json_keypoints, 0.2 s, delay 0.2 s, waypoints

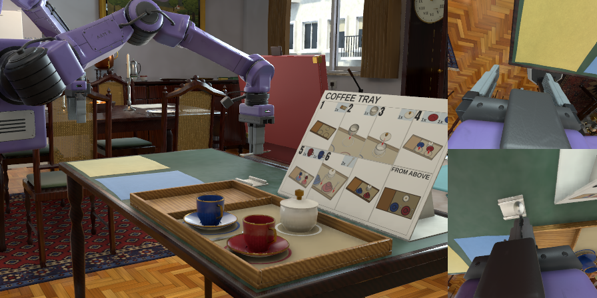R 628 -362 104, 1 0 -100, -20 -98 0, 7. L 461 279 153, 0 0 -100, -26 -97 0, 94. Base. Camera -433 -1271 342, 71 69 -17, 70 -72 0
{"right": {"points": [627.2, -361.6, 224.2, 631.0, -348.8, 104.2, 625.7, -375.1, 104.2]}, "left": {"points": [460.2, 278.8, 272.7, 445.8, 223.5, 152.8, 475.3, 333.6, 152.7]}, "base": [0.0, 0.0, 0.000]}

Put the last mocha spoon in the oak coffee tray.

{"right": {"points": [563.3, -424.5, 264.2, 565.9, -414.8, 144.2, 561.8, -434.6, 144.2]}, "left": {"points": [460.0, 279.0, 272.1, 445.7, 223.7, 152.1, 475.2, 333.8, 152.1]}, "base": [-0.3, 0.0, 0.000]}
